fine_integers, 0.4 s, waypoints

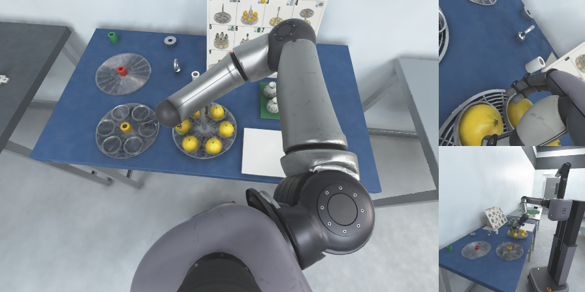R 481 -42 74, 1 1 -100, 92 -40 0, 55, tips 12 5 104, 20 73 105, 6 73 105, -8 34 55. Base. Head -24 67. Camera 104 -24 646, 36 -16 -92, -41 -91 0
48071,-4163,7405,-26208,-17214,-169,5495,1235,524,10443,1988,7286,10524,557,7273,10520,-809,3355,5515,0,0,0,-4178,11706

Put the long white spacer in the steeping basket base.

57599,-7493,8780,-24216,-17574,-2851,4053,1343,1659,10444,1987,6595,10524,555,6584,10521,-809,3355,5315,6,5,2,-4172,11702
